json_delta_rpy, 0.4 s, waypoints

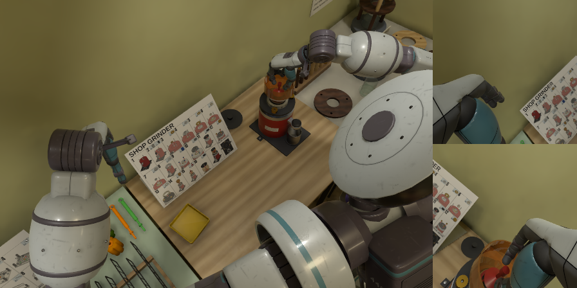R 665 -173 299, 2 1 -100, 90 43 2, 15, tips 22 34 153, 23 83 155, 9 54 84. L 517 480 509, 0 0 -100, -100 0 0, 119, tips 21 14 152, 30 -130 154, 6 -130 154. Base. Camera -4 361 1208, 51 -18 -85, -45 -89 -9

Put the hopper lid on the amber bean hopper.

{"right": {"position": {"x": 0.8, "y": 0.6, "z": 7.5}, "grip": 0.14, "thumb": {"thumb_x": 0.1, "thumb_y": -0.8, "thumb_z": 0.0}, "index": {"index_x": -0.1, "index_y": 0.6, "index_z": 0.0}, "middle": {"middle_x": 0.0, "middle_y": 0.7, "middle_z": 6.7}}, "base": {"forward": 0.0, "left": 0.1, "turn_left": 0.0}}
